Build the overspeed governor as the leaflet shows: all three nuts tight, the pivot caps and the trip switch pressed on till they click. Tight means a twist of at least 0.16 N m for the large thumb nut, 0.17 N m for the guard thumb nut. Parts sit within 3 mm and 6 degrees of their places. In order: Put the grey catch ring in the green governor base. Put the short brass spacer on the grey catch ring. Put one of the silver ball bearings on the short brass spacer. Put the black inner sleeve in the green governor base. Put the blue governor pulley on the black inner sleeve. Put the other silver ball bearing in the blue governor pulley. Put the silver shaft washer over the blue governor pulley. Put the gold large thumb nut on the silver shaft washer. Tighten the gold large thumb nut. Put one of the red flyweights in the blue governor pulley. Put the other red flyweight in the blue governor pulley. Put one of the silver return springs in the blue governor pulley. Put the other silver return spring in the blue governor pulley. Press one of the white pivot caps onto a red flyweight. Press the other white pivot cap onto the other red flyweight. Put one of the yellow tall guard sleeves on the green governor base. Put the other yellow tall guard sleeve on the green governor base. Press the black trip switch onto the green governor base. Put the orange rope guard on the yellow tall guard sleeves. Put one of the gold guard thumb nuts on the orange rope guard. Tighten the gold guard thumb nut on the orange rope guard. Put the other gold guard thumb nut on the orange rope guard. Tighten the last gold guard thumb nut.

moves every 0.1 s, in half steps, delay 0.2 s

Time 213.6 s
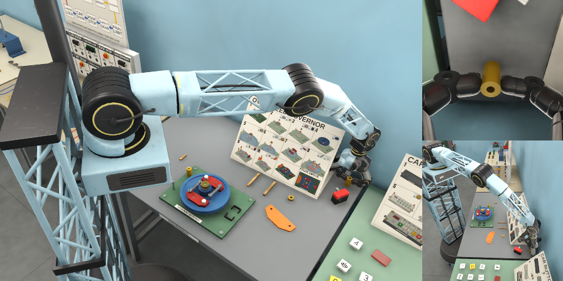C541 R644779509505600507420500560017t500477657i530621660m500517659r470620661e561637463

Ri500492506m500490496r500492505
Rt500507498i500492505r500492505
R500498500i500492505m500489495r500492505
R501490498501502498500i500492505r500492505
R500482496501504498500i500492504r500492505
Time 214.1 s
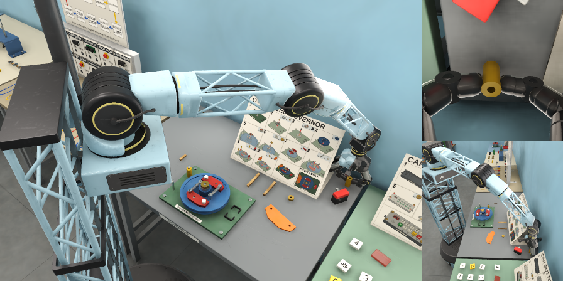C541 R644779509505600507420500560016t500478657i530610669m500517659r470608669e561637463

R500468485500512500500r500493504
R499460473499520502500
R503450455502536501500i500496502
R501450439502552501500
R498448422502562501500
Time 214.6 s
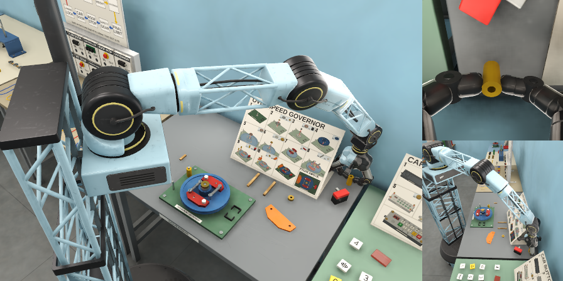C541 R644774507506600507425500567015t500478657i530599674m500517660r470598675e562629462

R489450416504564502500
R478450407504564502500
R467452402504560502500
R455454405504554502500
R442458410503548503500e486412472
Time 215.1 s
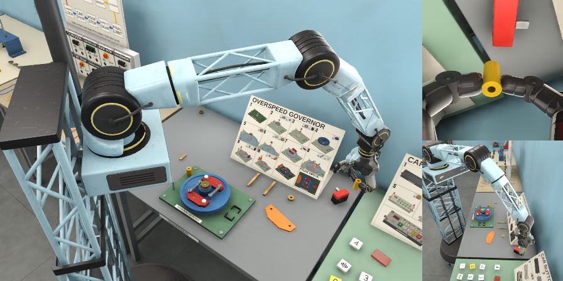C541 R642762488509599506468498595015t500478657i530596676m500517660r470597676e563608455

R425464423503540503500e480412480
R411470440503532503500
R397476461501522503500
R390482477501514503500
R385488492499508502500
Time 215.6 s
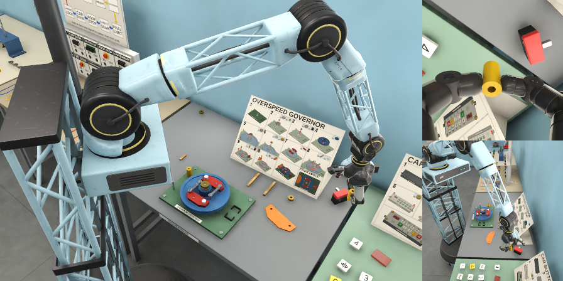C541 R626751467510599505507494600015t500478657i530596676m500517660r470597676e559585449

R384490501
R384492509499502502500
R384494514
R384496518498498504500
R386494524
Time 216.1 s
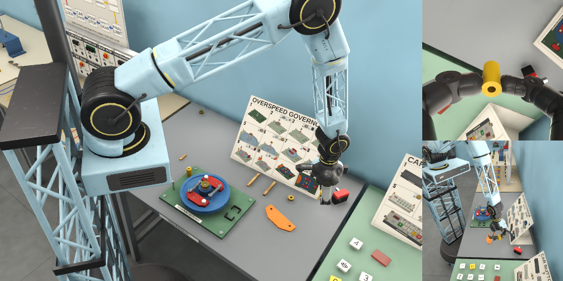C541 R597748465511599505515494599015t500478657i530596676m500517660r470597676e552570451

R387496526
R387496528499498502500
R387498528499496502500
R387500528497494501500
R387500528e471494559
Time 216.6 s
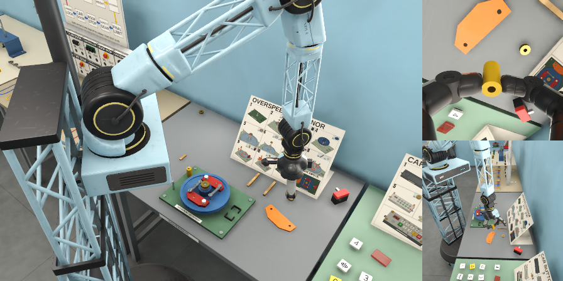C541 R571747470509599504514495599015t500478657i530596676m500517660r470597676e546563462

R386500530497496501500
R387500528499496502500
R388502531499494502500
R388502531499496502500
R386504530497494501500
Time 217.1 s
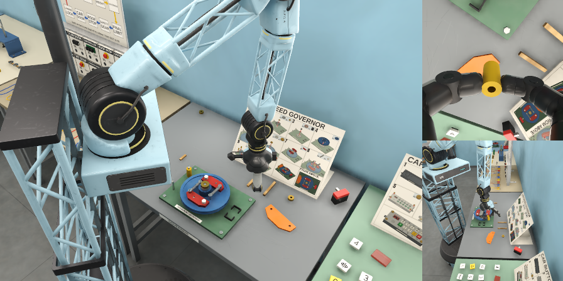C541 R539746477509600503510496599015t500478657i530596676m500517660r470597676e539562477

R386506530
R385508532497494501500e458524580
R387510533e457528577
R388510531500494500500
R386514530500494500500
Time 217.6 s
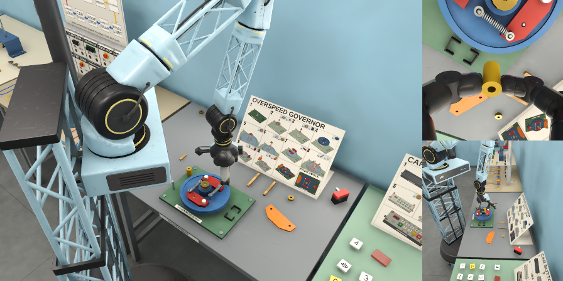C541 R511747485508600502506498600015t500478657i530596676m500517660r470597676e529566496

R388516531500492500500
R386520530497492501500
R388522529497492501500e424546582
R396526528498492499500
R405528526500494500500
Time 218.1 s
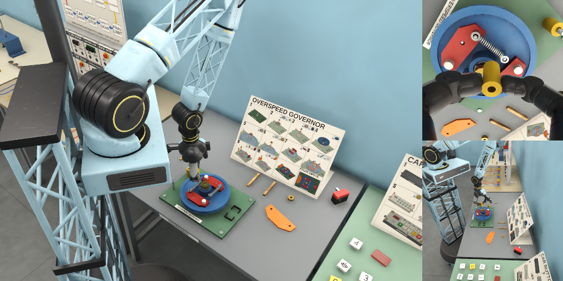C541 R483751492509600501501499600015t500478657i530596676m500517660r470597676e513575517

R427526520499494502500
R452520514
R475512506
hold
hold
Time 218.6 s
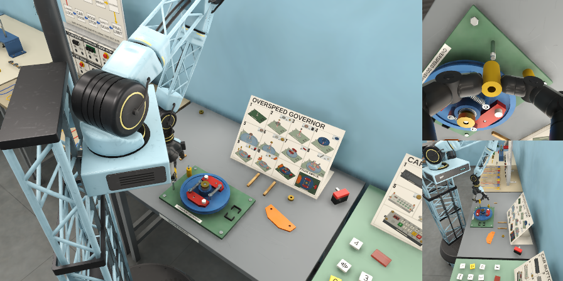C541 R462757498509600500495500600015t500478657i530596676m500517660r470597676e497586533

hold
R501506498502500501500
R501514498504500502500
R502520496
R503520499
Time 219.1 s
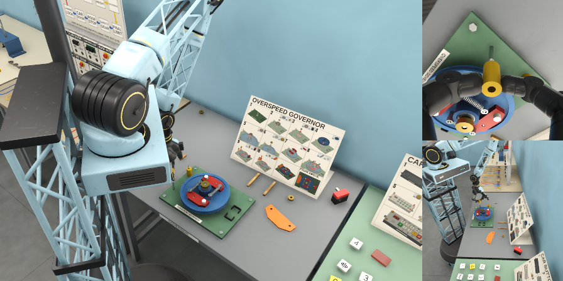C541 R461758498508600501495500600015t500478657i530596676m500517660r470597676e497587533

hold
R500504500
hold
hold
hold
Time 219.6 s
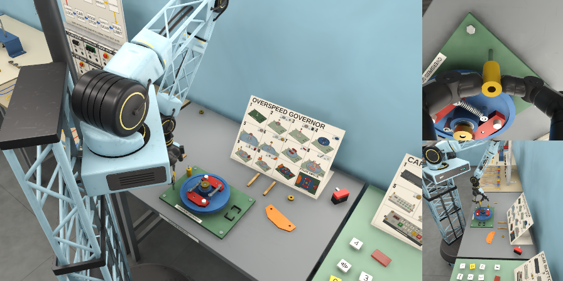C541 R461762498508600502495499600015t500478657i530596676m500517660r470597676e499592533

R500518500
R501536498501500498500
R501552498
R500554500e510566507
R500548500
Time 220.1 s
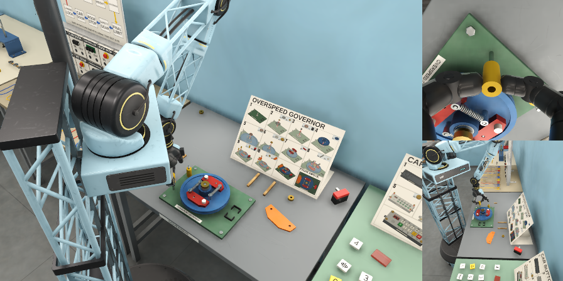C541 R461765498508600502495499600015t500478657i530596676m500517660r470597676e500596534

R500536500
R500518500
R500506500
hold
hold
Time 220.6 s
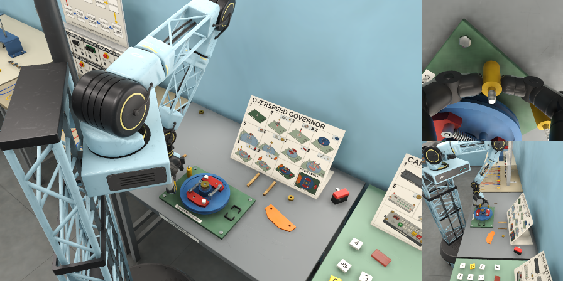C541 R461776498508600502495498600015t500478657i530596676m500517660r470597676e501608536

Rt500503499m500494498
Rt500499500m500499500
Rm500501500
Rt500499500
Rt500499500
Rt500499500m500501500
Rt500495500i500502499m500505499r500502499
Rt500492501i500515492m500509499r500514492
Ri500520488m500508500r500520487
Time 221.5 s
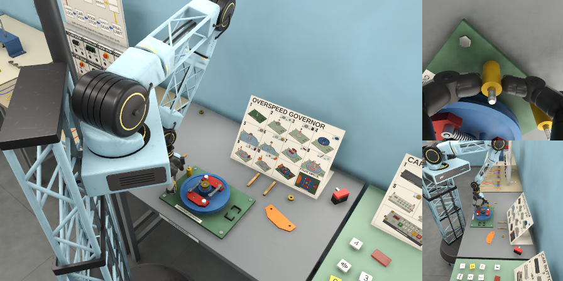C541 R461776498508600502495498600019t500476657i530596676m500519660r470597676e501608536

Rt500498500i500520487m500504500r500520486
Ri500514490m500501501r500514489
Ri500510492r500509493
Ri500506495r500506496
hold
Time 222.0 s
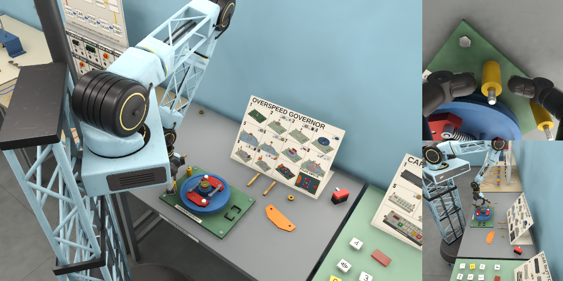C541 R461776498508600502495498600033t500470657i530618663m500527660r470619662e501608536

Ri500503497r500501499
hold
Rr500502498
R501496498t500498501i500504497m500502500r500504497
R505480498500502500500t500495501m500505500
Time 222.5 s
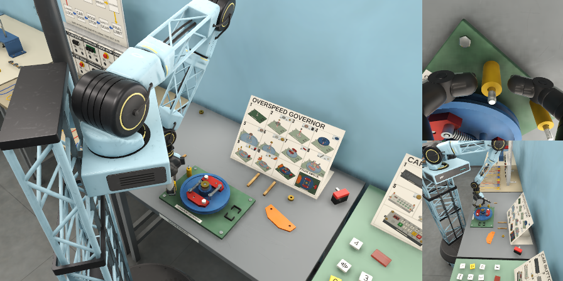C541 R461776498508600502495498600033t500471657i530622659m500527660r470622659e501608536

R514462498501508503500t500491502i500502498m500508501r500502498
R536444494503518503500t500489507m500510507
R559436485505528504500t500489511m500509510
R584440474505532504500t500489514m500512515e577420425
R597452465506532505500t500492511m500508511e559424432
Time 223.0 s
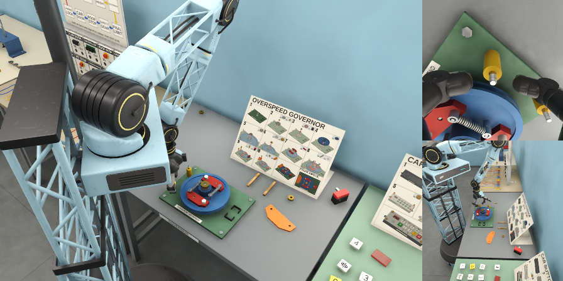C541 R464769498507600502501498600048t500464660i530625657m500535663r470625657e506601532

R600464464506528505500t500496507e545436439
R599474465505526504500e553448432
R604482468505526504500e570458411
R608488469505526504500e583464393
R612492471505526504500t500500499e584468380
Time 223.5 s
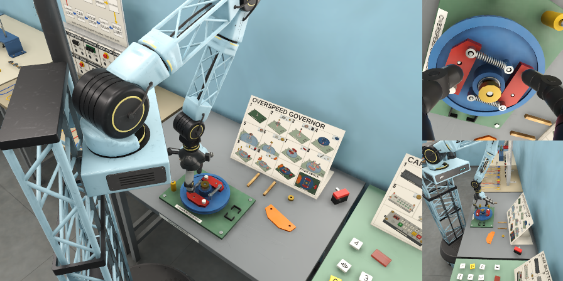C541 R487758490504600506527493596072t500451676i530624657m500547678r470625657e522583514

R613494472505526504500
R613496472506526505500t500499500
R614496475506526505500
R614498475506526505500
R614500476506526505500
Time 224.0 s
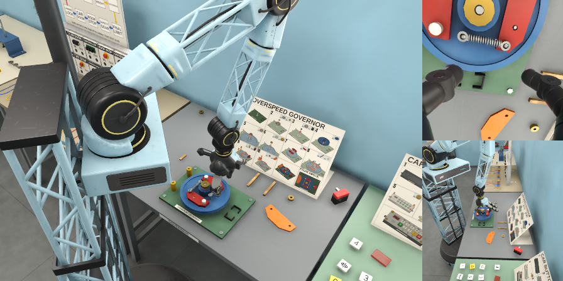C541 R514756483502600510548491587072t500452675i530624657m500547678r470625657e542575485

R614500476506524505500
R615498477506524505500
R616500480506524505500
R616500482506524507500
R616502482506524507500
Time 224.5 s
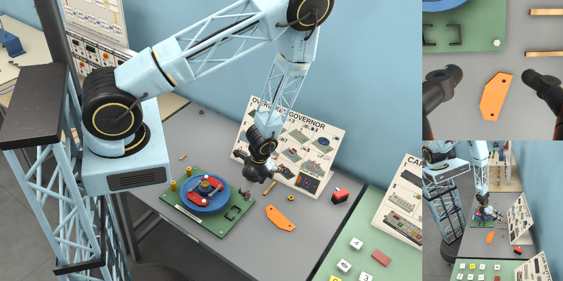C541 R543756478500599514567489574072t500451676i530624657m500547678r470625657e552573456

R615502483506524507500
R613504487504524506500
R615504492504522506500
R616508501504520506500
R614512505504518506500
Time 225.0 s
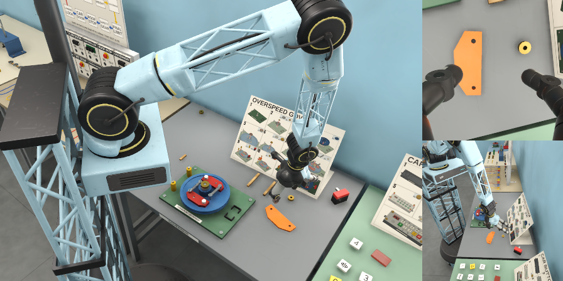C541 R572756474497598518581492558072t500451676i530624657m500547678r470625657e557577437

R613516516504516506500
R610518528504514506500
R608520537502510505500
R607520541503508503500
R599522542503506503500
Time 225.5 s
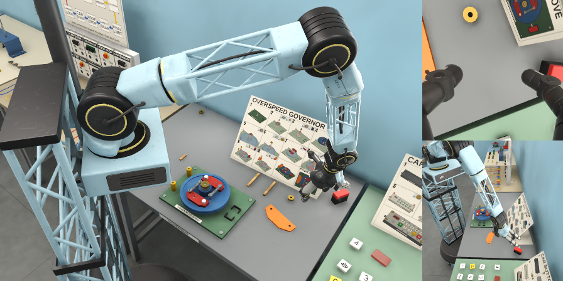C541 R601759476493597522589496545072t500451676i530624657m500547678r470625657e562589434

R590524543503506503500
R571524538
R549524528500502500500
R524518515
hold
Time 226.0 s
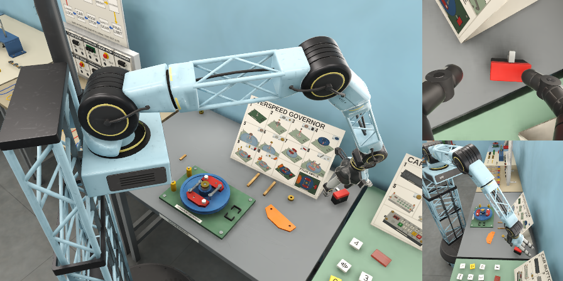C541 R625765487489597524592500540072t500451676i530624657m500547678r470625657e565609441

R503502499501500498500
R501498498
hold
R500502500
R506512501
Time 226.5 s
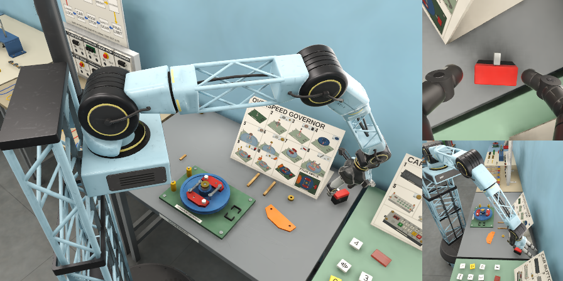C541 R628768489490597524592500540072t500451676i530624657m500547678r470625657e566614443

R510522502
R508530501
R502532501
R500528500
R500520500
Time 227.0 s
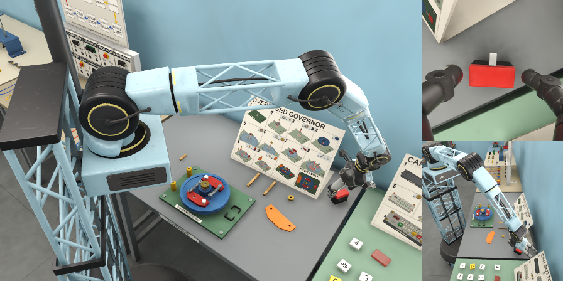C541 R630771489489597524592500540072t500451676i530624657m500547678r470625657e566618443

hold
hold
hold
hold
Rt500501499m500499499
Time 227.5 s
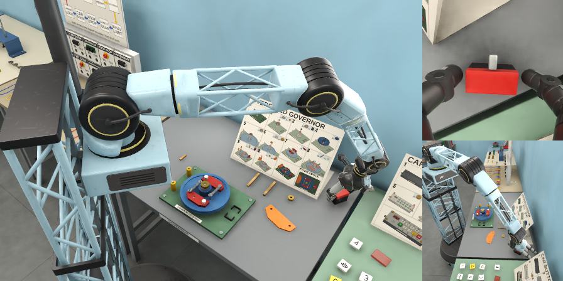C541 R630776489490597524592500540072t500451676i530624657m500547678r470625657e566622444

Rt500505494m500496494
Rt500505493m500495493
Rt500505493m500496493
Rt500504492m500496492
Rt500504493m500496493
Rt500503496m500496493
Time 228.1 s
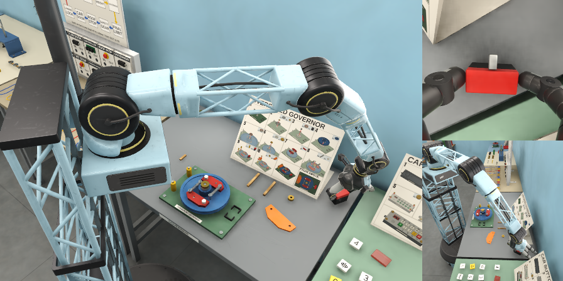C541 R630776489490597524592500540060t500457669i530624657m500540670r470625657e566622444

Rt500503503i500499501m500492500r500498502
Rt500510503i500494505m500481498r500493506
Rt500519499i500493506m500472494
Rt500521496i500492506m500472491r500492506
Rt500522491i500492506m500473487r500492506
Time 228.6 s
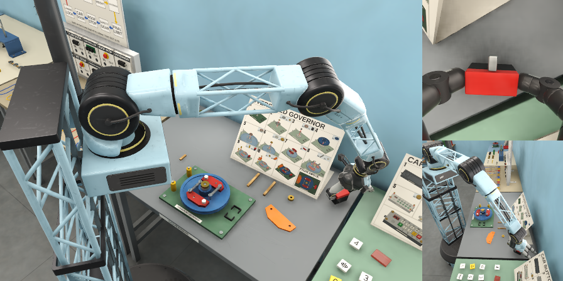C541 R630776489490597524592500540054t500458668i530621660m500536666r470621660e566622444

Rt500522490i500492506r500492506
Ri500492505r500492505
Rt500520491i500492505r500492505
Ri500492505r500492505
R498498499i500492505m500472489r500492505
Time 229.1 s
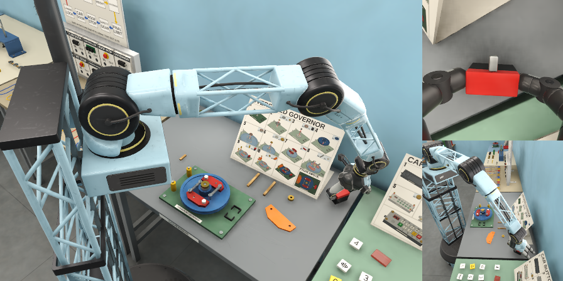C541 R630776489490597524592500540053t500460667i530609669m500537665r470609669e566622444

R497490497i500492504r500492504
R490484493
R476480485i500496502
R455482473500498500500i500496502r500496501
R436480458500496500500
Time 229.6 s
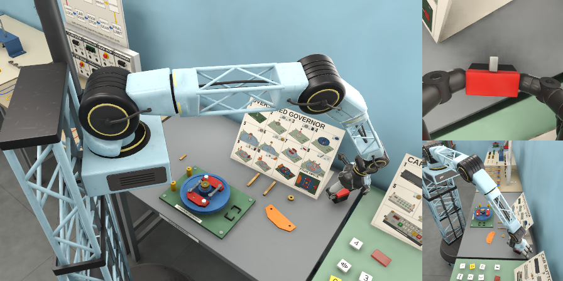C541 R629774488490597524592500540053t500460666i530598675m500537665r470598675e566620443

R418480448499496502500
R408478441499494502500
R402478445499494502500
R396478449498492504500
R392482458498490504500
